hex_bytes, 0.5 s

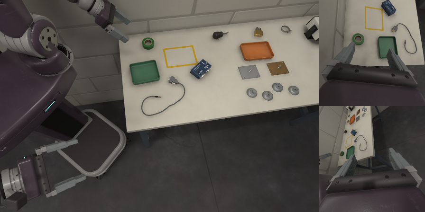R -224 506 32, 77 50 40, 20 40 -89, 94. L -130 550 556, 68 73 -3, 0 -5 -100, 94. Camera 709, 2 93 36, 100 -2 0

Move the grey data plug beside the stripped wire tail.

6678DE90E8008008000006957E1986800800800000
